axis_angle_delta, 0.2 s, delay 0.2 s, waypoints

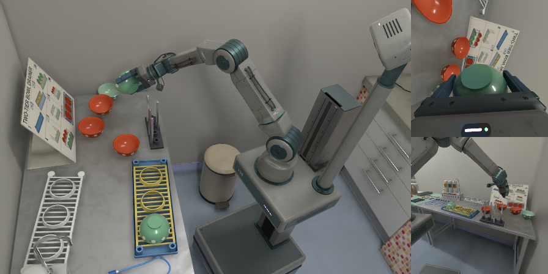R 479 -582 1061, 84 -22 -49, 54 21 82, 109. Base. Camera 839 585 2047, -40 -56 -72, -87 47 11

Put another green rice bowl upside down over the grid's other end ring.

position: 1.0 5.5 0.6; rotation: 0.94 -0.17 -0.28 15.9; gripper: 10.0
base: 0.0 0.0 0.0
